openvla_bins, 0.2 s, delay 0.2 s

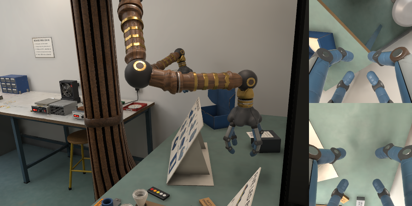R 370 183 1112, 5 96 28, 37 24 -90, 90, tips 0 -54 178, 55 0 179, 0 55 179, -55 0 179. L 258 -101 2011, 25 97 -4, -82 23 52, 49, tips 0 35 179, 34 0 179, 0 -34 179, -35 0 179. Base. Camera 629, -5 -96 -27

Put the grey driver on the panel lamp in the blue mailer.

112 139 95 127 133 129 117 128 128 128 128 128 128 128 128 128 128 128 128 128 128 128 128 128 128 65 128 128 128 128 128 128 128 128 128 128 128 128 128 128 128
